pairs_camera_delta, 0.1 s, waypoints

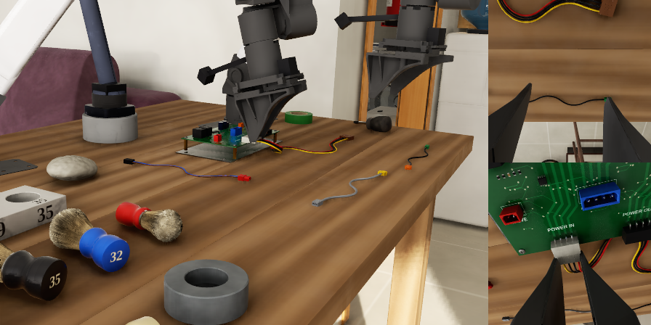R 19 -48 952, 20 97 14, 50 -22 84, 21. L 247 -129 1004, -5 96 27, 66 -17 73, 75. Camera 239, 3 -97 -26

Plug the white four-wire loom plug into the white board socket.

R: position x=+0 y=+0 z=+0 rotation rx=+0.0 ry=-0.2 rz=+0.3 grip=+19 | L: position x=+0 y=+0 z=+0
